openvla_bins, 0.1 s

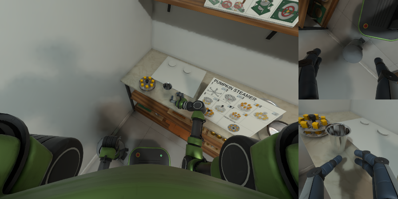R 213 -30 874, -18 -49 85, 92 -39 -3, 29, tips 0 -24 145, 12 23 147, -12 23 147. L -227 360 793, -8 23 97, 4 97 -23, 126, tips 0 75 145, 12 -74 147, -12 -74 147. Base. Camera 1645, 0 -50 -87

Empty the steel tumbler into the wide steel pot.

126 127 126 126 125 131 64 128 126 128 128 130 128 128 131 128 128 128 128 128 128 128 255 128 128 128 128 128 128 128 128 128 128 128 128
